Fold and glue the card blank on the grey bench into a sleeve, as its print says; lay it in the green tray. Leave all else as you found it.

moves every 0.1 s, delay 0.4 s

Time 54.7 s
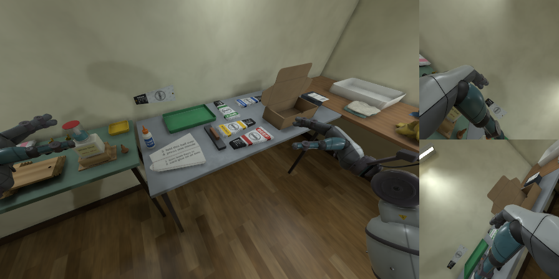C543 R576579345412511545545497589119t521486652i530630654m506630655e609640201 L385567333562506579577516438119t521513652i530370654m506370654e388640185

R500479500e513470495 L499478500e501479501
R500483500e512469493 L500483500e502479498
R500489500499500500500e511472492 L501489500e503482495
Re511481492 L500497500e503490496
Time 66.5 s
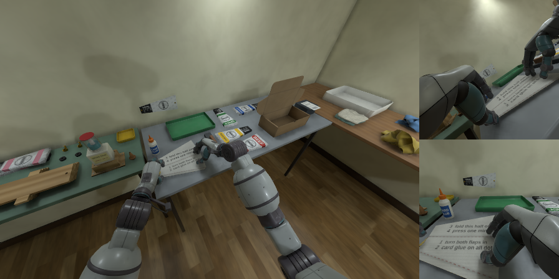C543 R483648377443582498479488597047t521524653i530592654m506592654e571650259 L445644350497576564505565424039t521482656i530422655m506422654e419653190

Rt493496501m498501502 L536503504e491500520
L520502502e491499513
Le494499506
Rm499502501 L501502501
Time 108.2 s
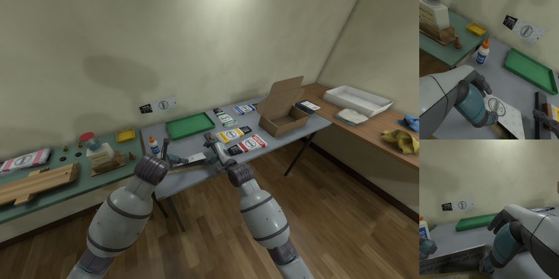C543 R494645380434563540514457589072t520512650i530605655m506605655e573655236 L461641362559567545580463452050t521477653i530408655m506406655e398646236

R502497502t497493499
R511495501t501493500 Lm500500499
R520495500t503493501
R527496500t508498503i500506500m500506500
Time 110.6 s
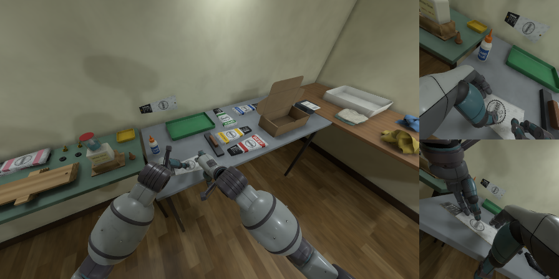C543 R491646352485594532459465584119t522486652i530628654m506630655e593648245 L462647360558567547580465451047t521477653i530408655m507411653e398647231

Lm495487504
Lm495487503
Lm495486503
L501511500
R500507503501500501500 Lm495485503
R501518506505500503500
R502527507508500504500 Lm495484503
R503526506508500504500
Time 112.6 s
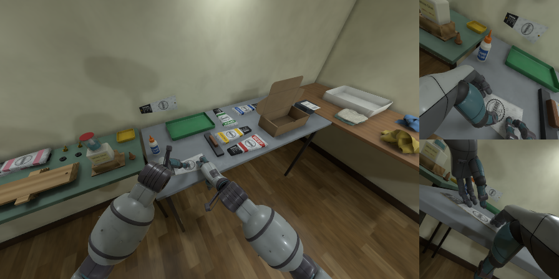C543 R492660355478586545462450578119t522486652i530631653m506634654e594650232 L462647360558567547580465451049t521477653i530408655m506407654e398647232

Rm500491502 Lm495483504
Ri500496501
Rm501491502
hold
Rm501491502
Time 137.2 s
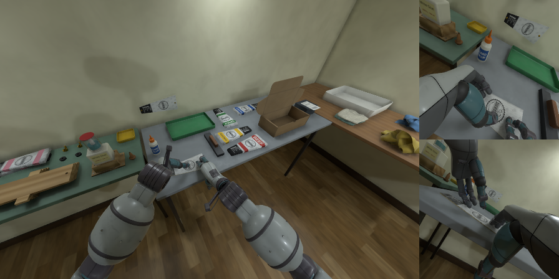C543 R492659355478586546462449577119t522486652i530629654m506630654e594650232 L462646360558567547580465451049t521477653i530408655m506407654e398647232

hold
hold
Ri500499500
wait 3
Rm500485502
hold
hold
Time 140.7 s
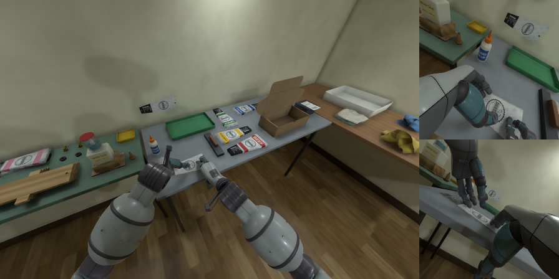C543 R492659355478586546462449577119t522486652i529629654m506630654e594650232 L462646360558567547580465451049t521477653i530408655m506407654e398647232

hold
Ri500499500
hold
hold
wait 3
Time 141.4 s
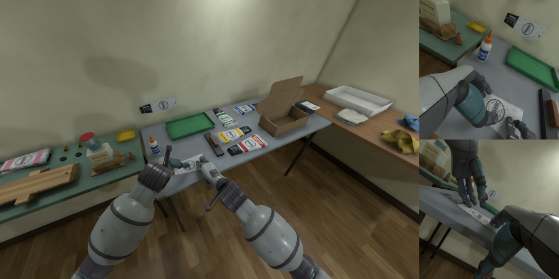C543 R492659355478586546462449577119t522486652i530630654m506630654e594650232 L462646360558567547580465451049t521477653i530408655m506407654e398647232

hold
Rm500485503
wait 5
Ri500502499 Lm496483503
Rm499486502
hold
Ri500503498
Ri500504498
Ri500504498m500486501
Ri500505497 Lm495483503
hold
Ri500505497
hold
Ri500505497
hold
Ri500506497m500485502
hold
Rm499484503
Ri501506497
Ri501503499
Ri500499500
Ri500498501
hold
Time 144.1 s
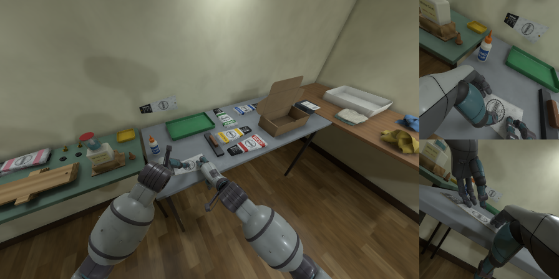C543 R492659355478586546462449577119t522486652i530632653m506631654e594650232 L462646360558567547580465451049t521477653i530408655m506407655e398647232

Ri500499500m500483502
hold
hold
hold
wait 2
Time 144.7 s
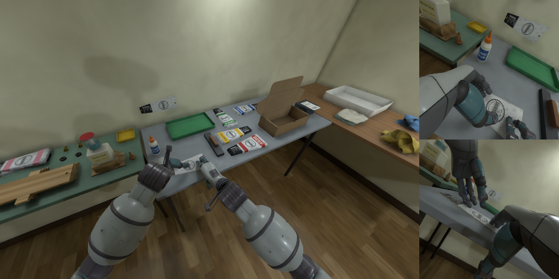C543 R492659355478586546462449577119t522486652i530630654m506631654e594650232 L462646360558567547580465451049t521477653i530408655m506407654e398647232

hold
Ri499501500
hold
hold
hold
hold
hold
hold
hold
Lm495484503
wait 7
Rm500484503
hold
Ri500500499
hold
hold
Rm500484502
hold
hold
Ri500502499
Ri500503498
Ri500504498m500484501
hold
Ri500505497
hold
Ri501506497
hold
Ri501506497
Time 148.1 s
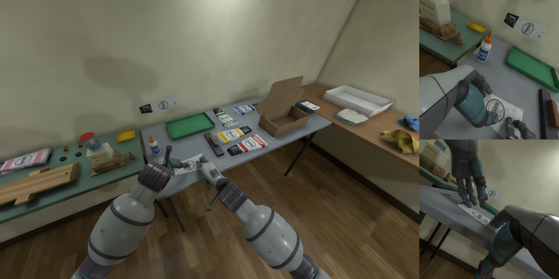C543 R492659355478586546462449577119t522486652i530631653m506631654e594650232 L462646360557567547580465451049t521477653i530408655m506407654e398647232

Ri500506497
Ri500506497m499484502
Ri500506497
Ri500502499
Ri500499500
Ri500499501
hold
hold
Rm499484503
Ri500498501
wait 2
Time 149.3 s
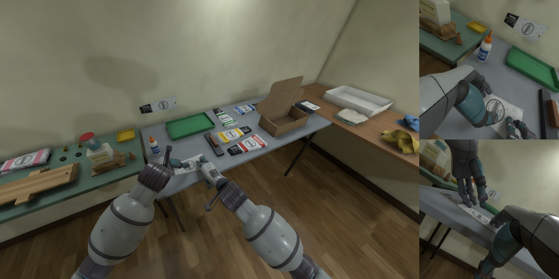C543 R492659355478586546462449577119t522486652i530631653m506631654e594650232 L462646360558567547580465451049t521477653i530408655m506407654e398647232

hold
Rm500483502
hold
Ri499498501
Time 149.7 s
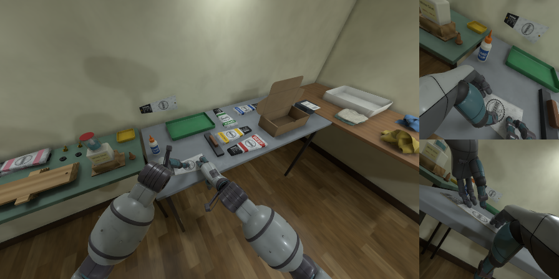C543 R492659355478586546462449577119t522486652i530630653m506630654e594650232 L462646360558567547580465451049t521477653i530408655m506407654e398647232

hold
hold
Rm500483502
hold
hold
Ri500497501
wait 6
Rm500482502
hold
hold
hold
hold
Rm499482502
hold
Lm496484503
hold
hold
Ri500497500
hold
Ri500496501
Ri500494502
Ri500492503
Ri500492502m500483502
Ri500491502m500483502
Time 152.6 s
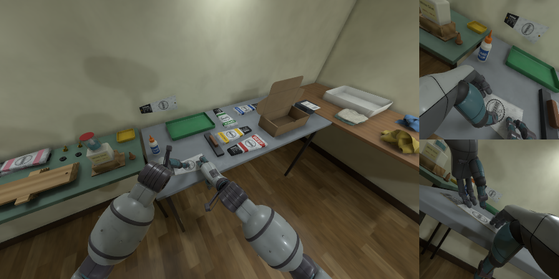C543 R492659355478586546462449577119t522486652i530629653m506630654e594650232 L462646360558567547580465451049t521477653i530408655m506407654e398647232

Ri500491502 Lm495484503
Ri500490503
Ri500488503m500484502
hold
Ri499487503
Ri499487503m500485502
Ri499486503
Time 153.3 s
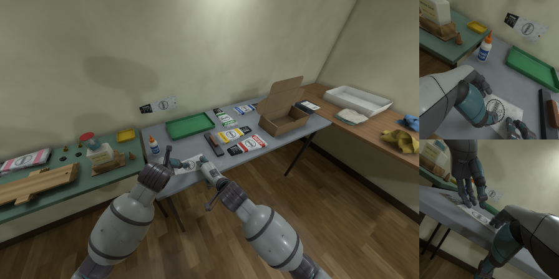C543 R492659356478586546462449577119t522486652i530626654m506629655e594650232 L462646360558567547580465451049t521477653i530408655m506407654e398647232

Rm500486502
hold
Rm500487501
hold
hold
Rm499488501
hold
Rm499489501
Rm500489501
hold
Rm500490501
hold
hold
hold
Rm500491501
hold
hold
Rm500492501
hold
hold
hold
Rm500492501
hold
Rm500493501
hold
hold
hold
Rm500493501
Rm500494501
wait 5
Rm500494502
Rm500495502
hold
hold
hold
Rm499495501
hold
hold
hold
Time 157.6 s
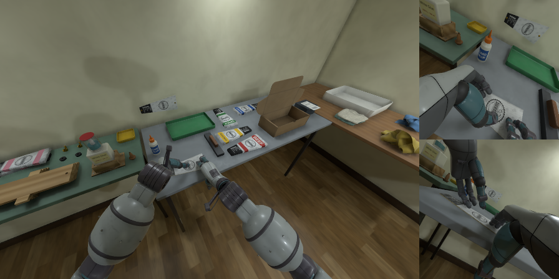C543 R492659355478586546462449577119t522486652i530627654m506630654e594650232 L462646360558567547580465451049t521477653i530408655m506407654e398647232

Rm500495500
hold
hold
Rm500496501
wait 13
Rm499496502
hold
hold
hold
Lm495484504
Rm500496501
hold
hold
hold
Rm500496500 Lm495484503
hold
hold
Lm495483502
hold
hold
hold
hold
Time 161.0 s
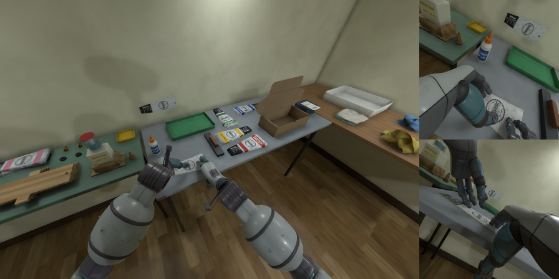C543 R492659355478586546462449577119t522486652i530627654m506630654e594650232 L462646360557567547580465451049t521477653i530408655m506407654e398647232

Ri500485503
hold
hold
Rm499496501 Lm495484503
hold
hold
hold
hold
Rm499496502
hold
Ri499485503
hold
Rm499495501
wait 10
Rm500495500
hold
hold
hold
Rm500495501
hold
Rm500495502
hold
hold
hold
hold
hold
hold
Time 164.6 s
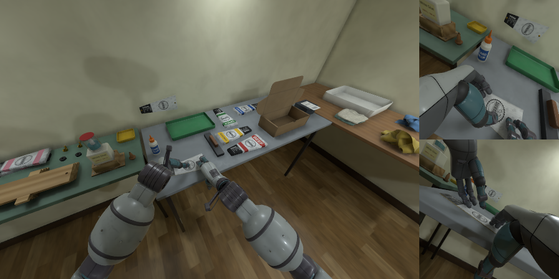C543 R492659355478586546462449577119t522486652i530627654m506631654e594649232 L462646360557567547580465451049t521477653i530408655m506407654e398647232

hold
hold
hold
hold
hold
hold
hold
hold
hold
hold
hold
hold
hold
hold
hold
Lm496484503
hold
hold
hold
hold
hold
hold
hold
Lm495484503
Rm500494501
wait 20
Rm499495501
hold
hold
Rm500495501
hold
hold
hold
hold
hold
hold
hold
hold
hold
Ri499485504
hold
hold
hold
hold
hold
Rm500495502
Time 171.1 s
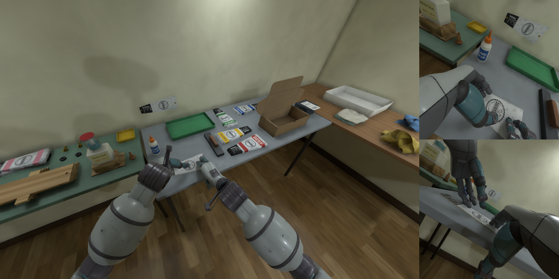C543 R492659355478586546462449577119t522486652i530627654m506630654e594649232 L462646360557567547580465451049t521477653i530408655m506407654e398647232

hold
hold
hold
Ri500485503m500495501
hold
hold
Rm500495500
hold
hold
Ri499485503m499495501
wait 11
L500508502
L500502501t500501500i500498500m495483503
L497496500t500505500i500495500m495479502
R501512501 L492490497498500499500t500506500i500494500m496479501
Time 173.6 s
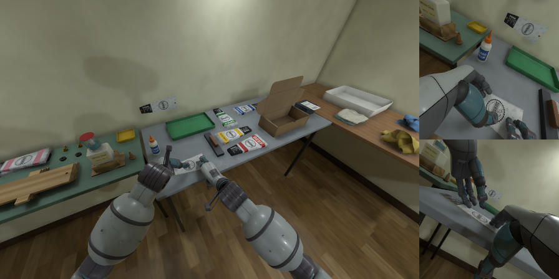C543 R492659355478586546462449577119t522486652i530627654m506630654e594649232 L462646360558567547580465451049t521477653i530408655m506407654e398647232

R502509499 L484481492497500501500e485492503
R503507497t500502500i500489503m500497501 L477475487497501502500m499493499e478488502
R505507493497501499500t500502501i500497502 L471475482497501502500m504511499e472486495
R507509488500500500500i500497501m500499500 L467482478497501502500m505515498
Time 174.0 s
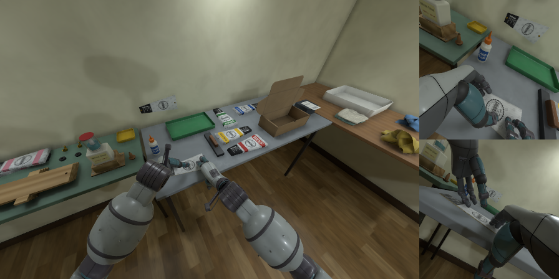C543 R492659355477586546462449577119t522486652i530627654m506630654e595649231 L461643359558567546580464452063t521481653i530403655m502391657e397646232

R507509485502500501500t500505501i500497501m500499500 L464485476498501503500m504513499
R507508485502501501500t500504501i500496501m500498500 L464487477498501503500m501506499
R507507485503501502500t500508502i500492502m500496501 L468490479498501503500e471484482
R508507486503500501500 L474492484498501502500
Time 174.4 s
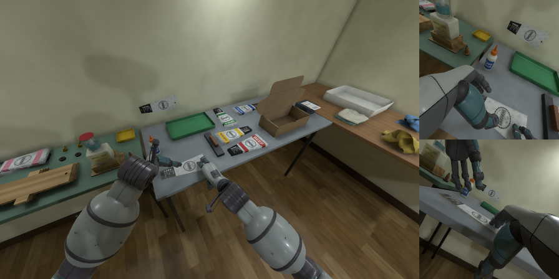C543 R494659352477585547463448577119t522488652i530629654m506632654e596649227 L450634352556571543581464452065t521483653i530401655m504394656e387641230

R508507486503500501500t500505501 L485496491
R508506486503500502500 L494498497
R507506485504501502500i500493502 L500501500
R508505485504501502500
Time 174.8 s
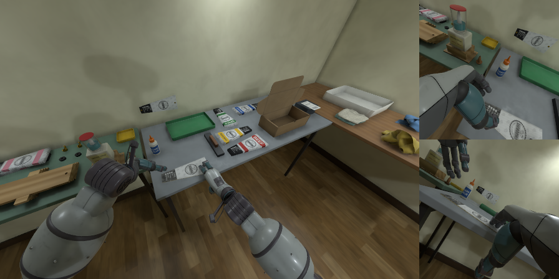C543 R496660346474581552464442573114t522495654i530629653m506631654e598649216 L437629343554574540581466452062t521483653i530401655m505400655e376635222

R507505485504500502500
R507504487504500502500
R504500493504500502500
R501496498504500502500t500501500i500494501m500498500
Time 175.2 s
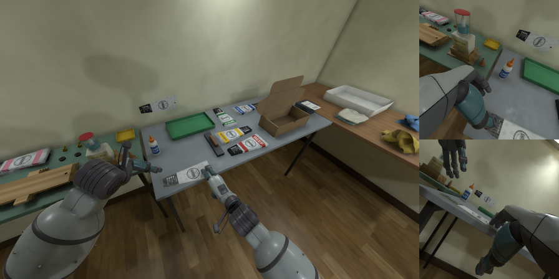C543 R499661341472577558467436569110t522498655i530628654m506630655e596648204 L435629342554574540581466452062t521483653i530401655m505400655e375635221

R499493502505500502500
R499493502505500502500t500502500i500498500m500498500
R499495501503500502500t499503500i500498500m500498500
Rt499495499i500501500m500499500
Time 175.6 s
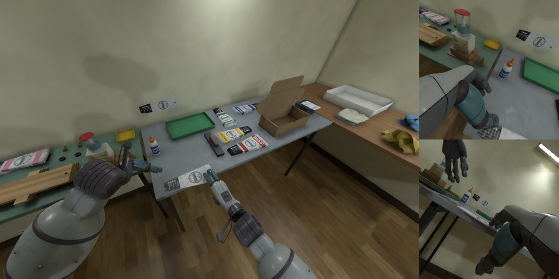C543 R500660338469572562469430565107t522498655i530622655m506628655e595647196 L435629342554574540581466452062t521483653i530401655m505400655e375635221

Rt500498499i500498500m500497500
Rt500499499m500494500
Ri500498499m500491499
Rt500503499i500498499m500490499
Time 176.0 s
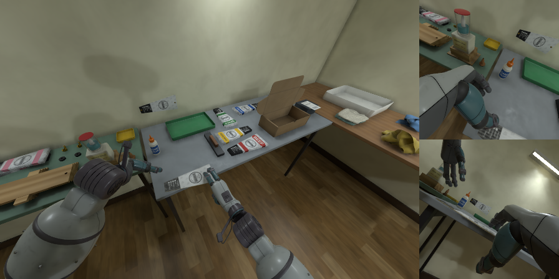C543 R500658338468568566470427561103t521500654i530620655m506626655e592648194 L435629342554574540581466452062t521483653i530401655m505400655e375635221

R500500500t500503500i500497500m500495500 L500500499
Rt500502500i500499500 L500500498
Rt500515501i500489501m500494500
Rt500501500i500499500m500498500
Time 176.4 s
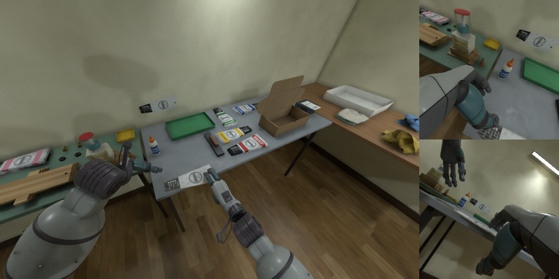C543 R500658338468568566470427561097t521499653i530617655m506617654e592648194 L435629342554574540581466452062t521483653i530401655m505400655e375635221

R500500500t500501500i500499500m500499500
Rt500494499i500503499
R500499500502501501500t500502499i500498499m500496500
R499498499506501503500i500496500m500495500
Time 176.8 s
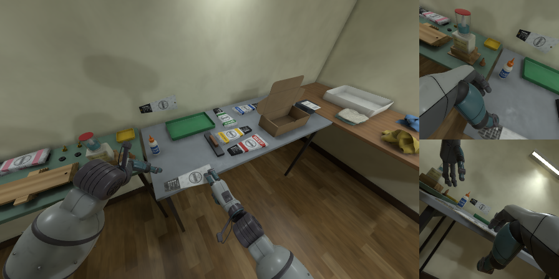C543 R500658338468568566470427561081t522509654i530610655m506611654e592648194 L435629342554574540581466452062t521483653i530401655m505400655e375635221

R498498498508500504500t500505500i500494500m500495500
R498498498509500504500t500506500i500494500m500495500
R499496500510500504500i500495500m500495500
R498497500509500505500t500505500i500495500m500495500
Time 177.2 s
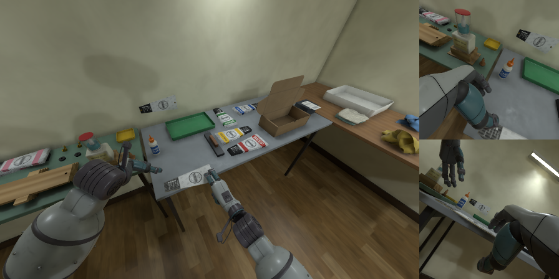C543 R500657338467565568472424559082t522507653i530610654m506609654e588648191 L435629342554574540581466452062t521483653i530401655m505400655e375635221

R498497500509500505500t500505500i500495500m500495500
R498497500509501505500i500495500m500495500
R498497500510501505500t500504500i500495500m500495500
R498497500510500505500t500504500i500495500m500495500
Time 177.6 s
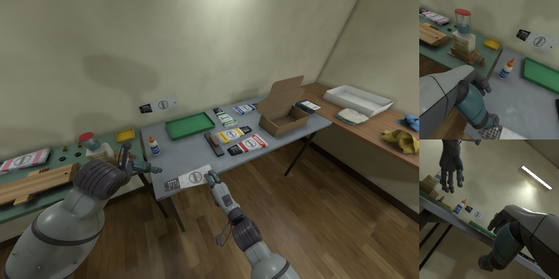C543 R499656338463554576476416548070t522513653i530603655m506603654e578649184 L435629342554574540581466452062t521483653i530401655m505400655e375635221

R498497500508500504500t500504500i500495500m500495500
R498498502506500503500t500504500i500495500m500495500e479501498
R498499503t500504500i500495500m500495500 L500500500
R497500504t500504500i500495500m500495500
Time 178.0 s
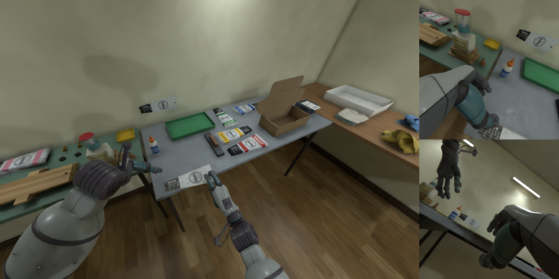C543 R498653338460540582483408536059t522518653i530597655m506597654e566650180 L435629342554574540581466452062t521483653i530401655m505400655e375635221

Rt500504500i500495500m500495500
Rt500504500i500495500m500495500
R500500500501500500500t500504500i500495500m500495500
Rt500504500i500495500m500495500
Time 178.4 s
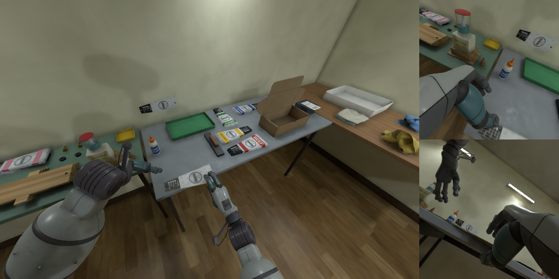C543 R497653340459534584485406531048t522522653i530590655m506591654e560651180 L435629342554574540581466452062t521483653i530401655m505400655e375635221

Rt500504500i500495500m500495500
Rt500504500i500495500m500495500
Rt500504500i500495500m500495500
Rt499504500i500495500m500495500
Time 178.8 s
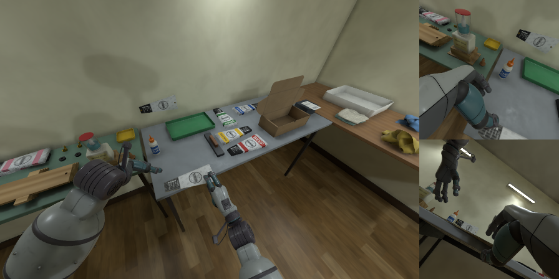C543 R497653340459534585485406530037t522527653i530584655m506584654e559651180 L435629342554574540581466452062t521483653i530401655m505400655e375635221

Rt499504500i500495500m500495500
Rt500505500i500495500m500495500
Rt500505500i500495500m500495500
Rt500505500i500495500m500495500
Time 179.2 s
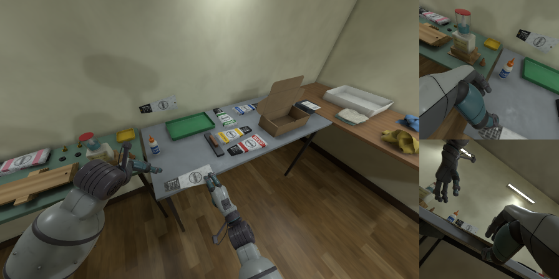C543 R497653340459534585485406530026t522532653i530578655m506578654e560651180 L435629342554574540581466452062t521483653i530401655m505400655e375635221

Rt500505500i500495500m500495500
Rt500505500i500494500m500495500
Rt500505500i500494500m500495500
Rt500505500m500496500
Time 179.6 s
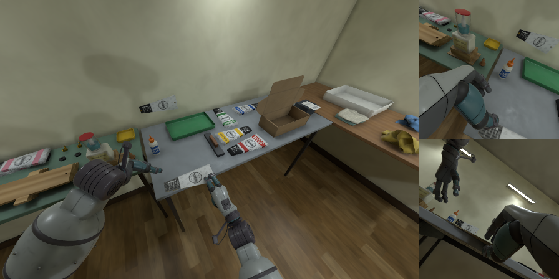C543 R497653340459534585485406530014t521537653i530572655m506572655e560651180 L435629342554574540581466452062t521483653i530401655m505400655e375635221

Rt500505500i500498500
Rt500503499i500497499m500499499
Rt500506498i500494498m500498498
Rt501508497i500492497m500497498
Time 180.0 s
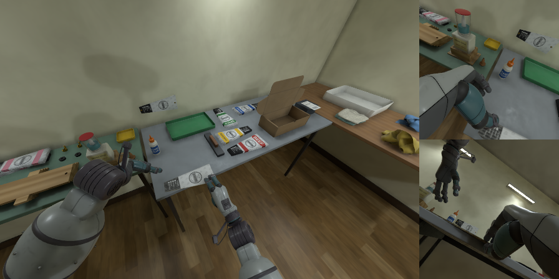C543 R497653340459534585485406530003t522543653i530566655m506566655e560651180 L435629342554574540581466452062t521483653i530401655m505400655e375635221

hold
Rt501509497i500492497m500496498
hold
R500495500m500496499
R500484501i499492497
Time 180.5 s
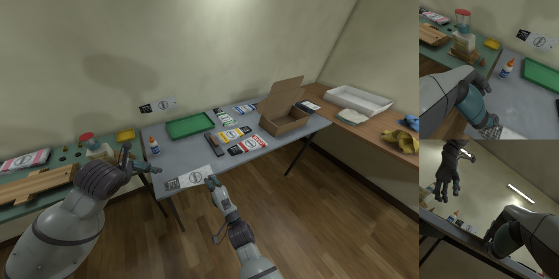C543 R497653340459533585485406530000t522544653i530565655m506566654e559651180 L435629342554574540581466452062t521483653i530401655m505400655e375635221

R500475505499500500500
R499472513498500499500
R497471525497500499500
R495470539496500498500
R493471548495500497500
R493470551495500497500
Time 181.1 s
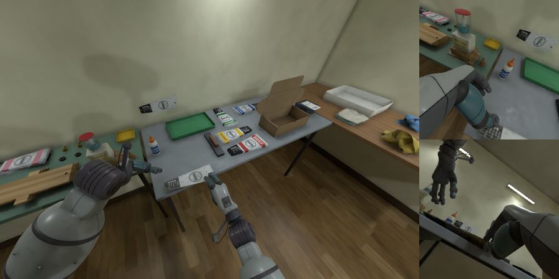C543 R497646341459534585485406531000t522545652i530564655m506565655e564651184 L435629342554574540581466452062t521483653i530401655m505400655e375635221

R493471552495500498500
R493475554494500498500
R493481556494499497500
R493489558494499497500
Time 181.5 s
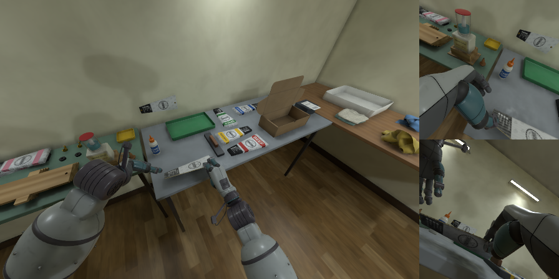C543 R495634358461541582482409537000t522545652i530564655m506565655e574655208 L435629342554574540581466452062t521483653i530401655m505400655e375635221

R492494559495500497500
R491497560495500497500
R491498560495500497500
R493499560494500497500e504474566
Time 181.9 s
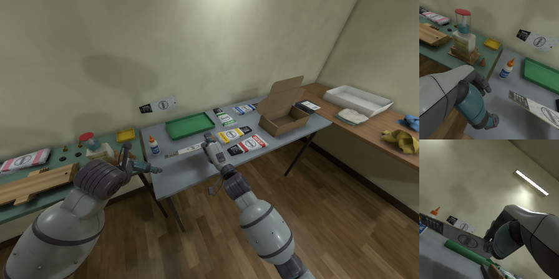C543 R493625380462548579479413544000t522545652i530564655m506565655e583652239 L435629342554574540581466452062t521483653i530401655m505400655e375635221

R492500559494499497500
R492499560494499497500
R492499560494500497500
R492499560494500497500
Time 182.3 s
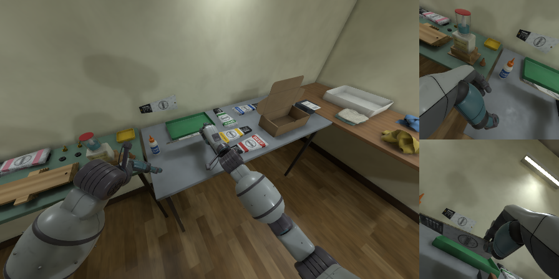C543 R490624404464556575476417550000t522545652i530564655m506565655e583644266 L435629342554574540581466452062t521483653i530401655m505400655e375635221

R491499557495500498500t500507499m500496498
R492499554495500498500
R493500545496500498500
R496499534497499498500
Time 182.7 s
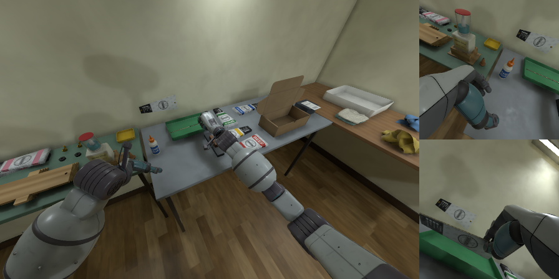C543 R487624429467563570472422557000t522545652i530564655m506565655e582631290 L435629342554574540581466452062t521483653i530401655m505400655e375635221

R497501519
R499499508499500500500
hold
hold
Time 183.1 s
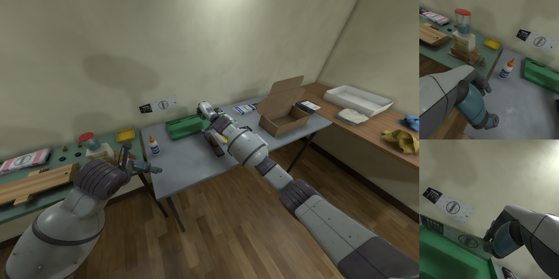C543 R485624449468568566470427561000t521545653i530564655m505565655e577618306 L435629342554574540581466452062t521483653i530401655m505400655e375635221

R500501500
hold
hold
R500501500
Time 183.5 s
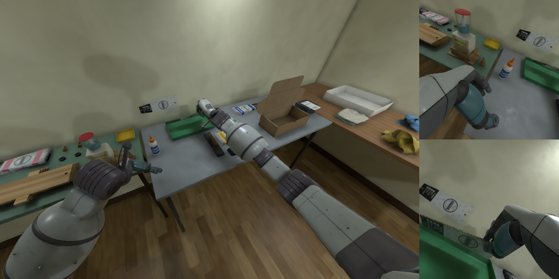C543 R485624452468569565470428562000t521545653i530564655m505565655e576616308 L435629342554574540581466452062t521483653i530401655m505400655e375635221

hold
hold
hold
R497510504
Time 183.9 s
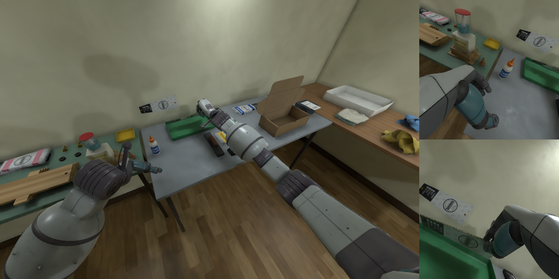C543 R485624452468569565470428562000t521545653i530564655m505565655e576616308 L435629342554574540581466452062t521483653i530401655m505400655e375635221

R494520508499500499500
R493527510
R494524510499500499500
R496520506
R499512502498500499500
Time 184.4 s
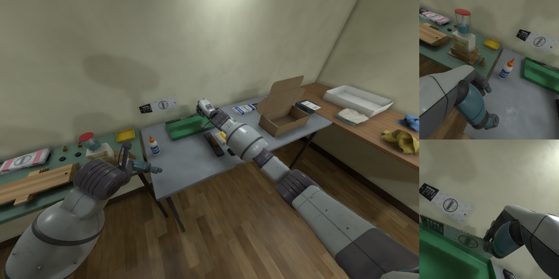C543 R484627454468569565470428562000t521545653i530564655m505565655e573616309 L435629342554574540581466452062t521483653i530401655m505400655e375635221

R500510498
R502508498498500499500
R501511497497500499500
R501508498497500498500t501507498i500495498
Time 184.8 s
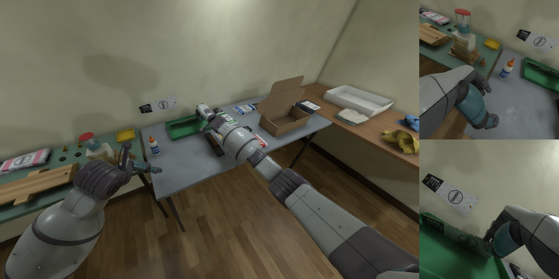C543 R482636457469571564469429564000t521545653i530564655m505565655e569616310 L435629342554574540581466452062t521483653i530401655m505400655e375635221

R499507500496500498500t500503499i500498499m500499499
R499503503495500498500t500501500i500501500m500501500e506483512
R498502504494500497500t500501499
R499502504494500496500t500501499i500501500m500501500
